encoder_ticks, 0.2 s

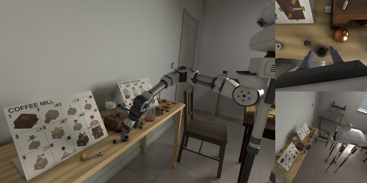R joints 26 101 -112 98 -104 59 76, 819 175 39, 38 3 -92, 5 -100 -1, 54. Torso joints 642. Base. Camera 446 849 490, 40 -88 -24, -91 -42 3
2344,3203,773,3160,860,2716,2912,54,642,0,0,2048

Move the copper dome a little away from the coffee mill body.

2350,3223,816,3111,984,2776,2843,57,642,0,0,2048
